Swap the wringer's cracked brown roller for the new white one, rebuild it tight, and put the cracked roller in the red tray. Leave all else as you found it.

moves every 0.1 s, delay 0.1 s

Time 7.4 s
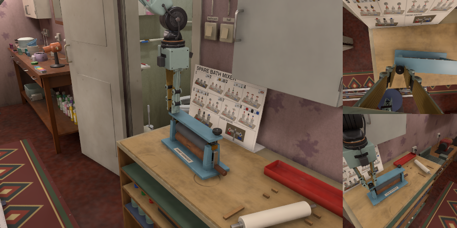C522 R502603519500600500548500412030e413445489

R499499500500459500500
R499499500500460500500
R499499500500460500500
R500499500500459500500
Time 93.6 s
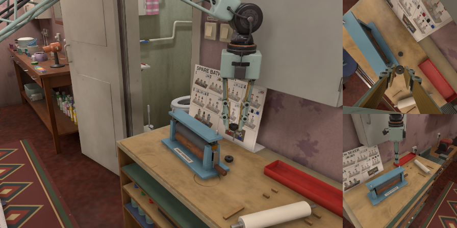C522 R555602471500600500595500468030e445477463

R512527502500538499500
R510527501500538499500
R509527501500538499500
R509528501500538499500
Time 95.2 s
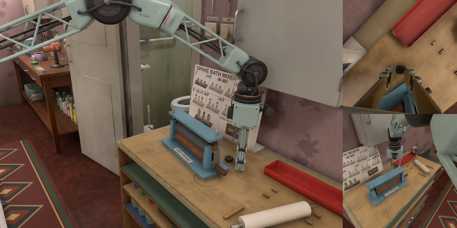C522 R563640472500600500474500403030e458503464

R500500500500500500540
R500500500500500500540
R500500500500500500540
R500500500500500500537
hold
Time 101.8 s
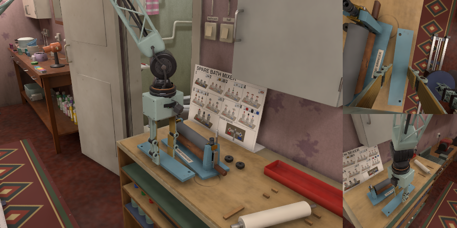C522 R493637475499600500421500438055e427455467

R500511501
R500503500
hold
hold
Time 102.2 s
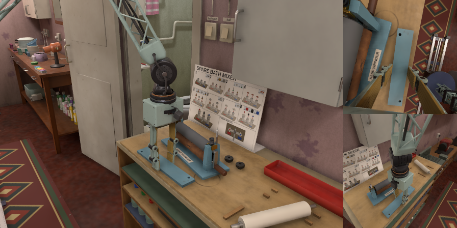C522 R493640475499600499421499438055e429457468

R500502500501500499512
hold
hold
hold
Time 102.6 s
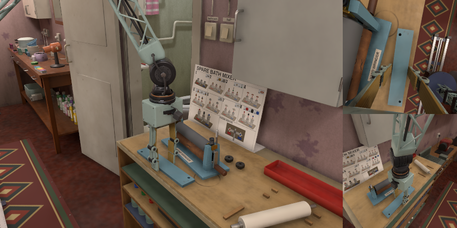C522 R493641475500600500421500438067e429457467

hold
hold
R500495500500499500500
R501485500500498500500
R505473499500492500500
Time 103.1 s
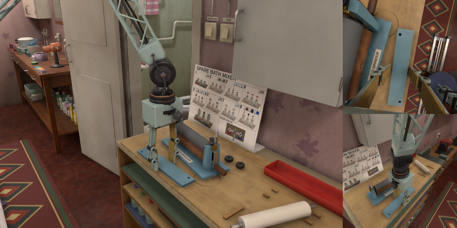C522 R493640475500600500421500438068e429456467

R512464498500483500500
R520460496500475500500
R526460494500469501500
R532463492500466501500
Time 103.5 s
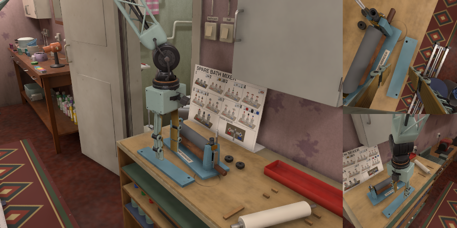C522 R497626474501600500438501422068e423450466

R536466492500465500500
R538467492500465500500
R539468492500465500500
R540470491500465499500
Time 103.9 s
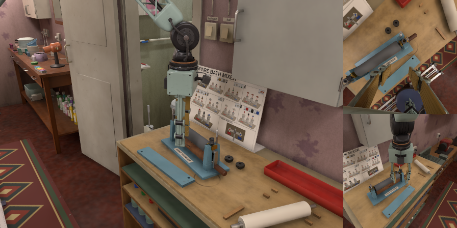C522 R512610471500600501484501401068e423449463

R539470491500465499500
R536474492499470499500
R531480493499477499500
R524489495500485499500
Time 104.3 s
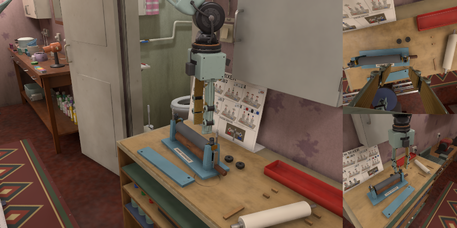C522 R530596467499600500537501407068e428455460

R516500496500491499500
R509506498500495498500
R504503500
R501500500
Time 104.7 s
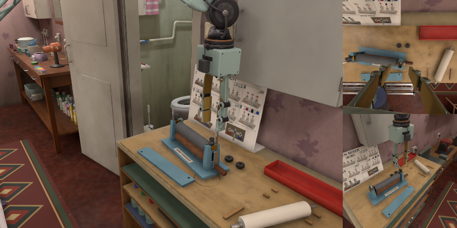C522 R535595466499600500549501413068e431458460

hold
hold
R499505499500500500475
R499511499
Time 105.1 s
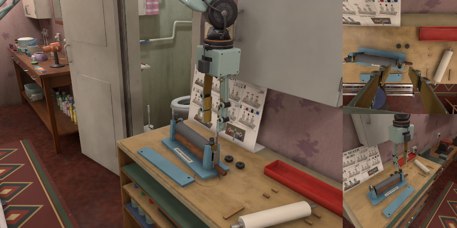C522 R536595466500600500549500413068e430457460

R500520499
R500526500
R500531500
R500530500
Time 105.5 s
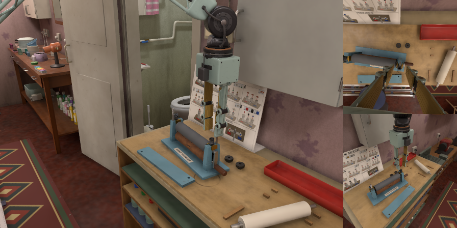C522 R536603466500600500549500413042e433460460

R500523500
R500515500
R500506500
hold
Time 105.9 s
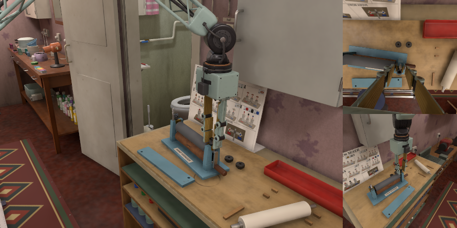C522 R536613466500600500549500413042e436465460

hold
R499500500500501500460
R500500500500501500460
R500500500500500500460
hold
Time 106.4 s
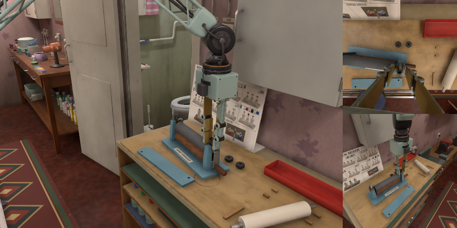C522 R536613466500600500548500412037e436465460

R500500500500500500469
hold
hold
hold
R500491500
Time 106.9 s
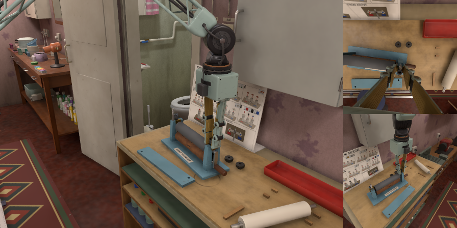C522 R536614466500600500548500412028e436465460

R500481500
R500466500
R500458500
R499457501
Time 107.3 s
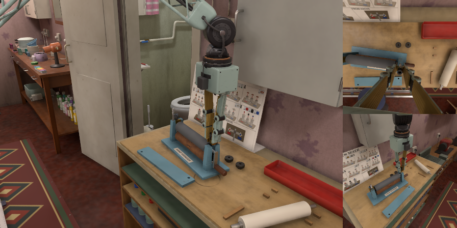C522 R536604466501600500548500412028e432459460

R500463502
R500477508
R499490516
R497504526
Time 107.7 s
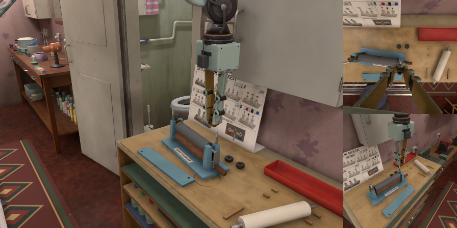C522 R535590467501600501548500412028e428455460

R494514533
R492522538
R490527542
R489529543
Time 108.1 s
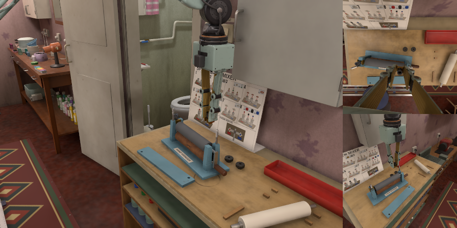C522 R533595480500600500548500412028e429457468

R490529543
R492530543
R496531543
R501532542
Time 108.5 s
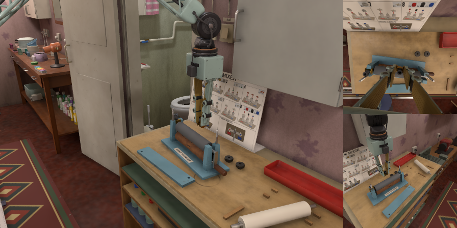C522 R528610501500600499548500412028e432463482

R505534540
R510537536
R513538531
R511536521
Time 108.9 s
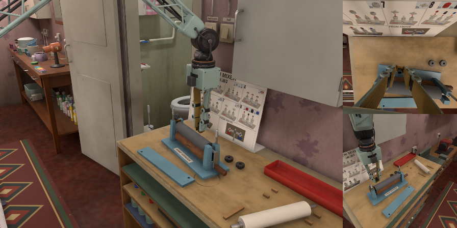C522 R531625517499600499548500412028e439476492

R507531512
R504520504
R502512500
hold
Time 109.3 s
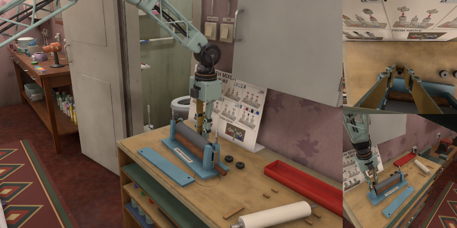C522 R534637522500600500548500412028e442483494

hold
R500501499500500500514
hold
hold
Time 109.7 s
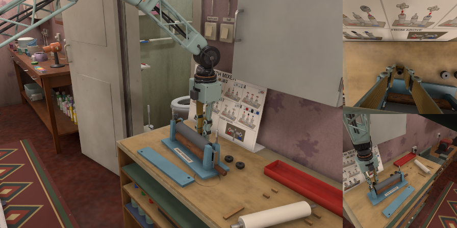C522 R534637522500600501548500412028e442482494

hold
hold
hold
R500499500
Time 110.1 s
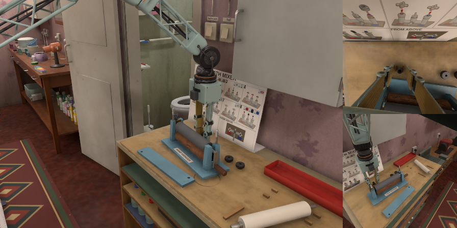C522 R534637522500600501548500412043e442483494

R500490500
R500479500
R499467500
R496460500
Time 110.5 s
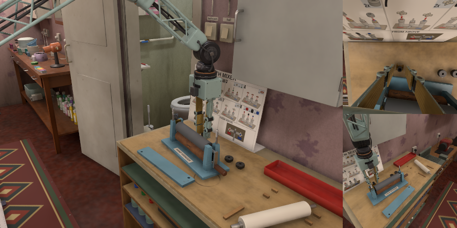C522 R534631522501600501548500412042e441480493

R488457500499500501500
R479456499
R473459499
R468460499
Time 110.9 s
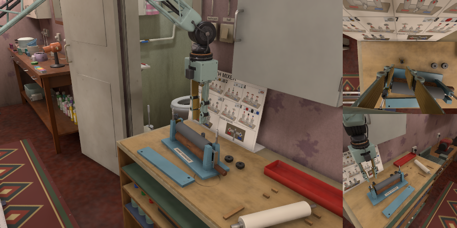C522 R526611521501600500548500412043e429463491

R465463499
R464467499
R468473499
R474481500
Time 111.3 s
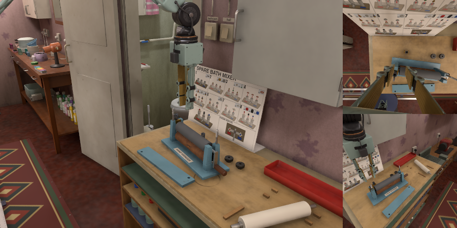C522 R513598521502600500548499412043e419451490

R481493500
R487502499
hold
R498502500
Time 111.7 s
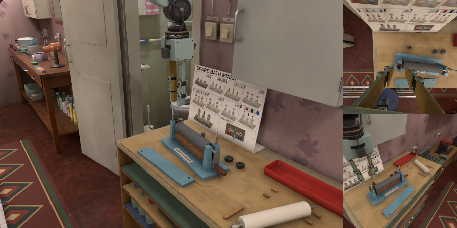C522 R506595521501600500548500412043e412445489

hold
hold
R499505500
R499511500
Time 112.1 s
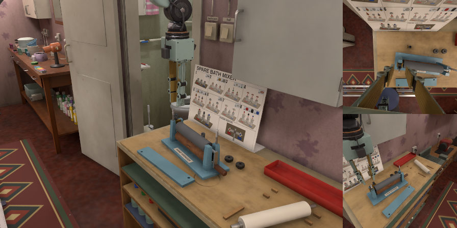C522 R506595521500600500548500412043e413445489

R499519500
R499525500
R500530500
R500530500
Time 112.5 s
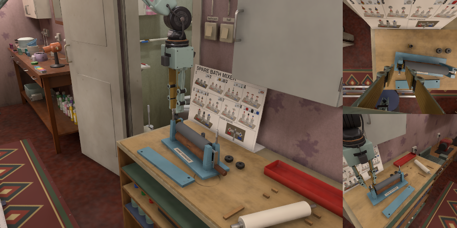C522 R505606521499600500548500412043e417450491

R500523500
R500515500
R500507500
hold
